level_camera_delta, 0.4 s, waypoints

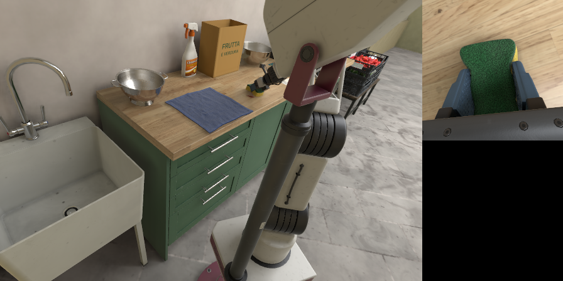R 358 617 1411, -42 75 51, 81 6 58, 48. Camera 1639, 7 60 79, 99 -12 0

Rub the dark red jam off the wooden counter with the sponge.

R474502490491499501499
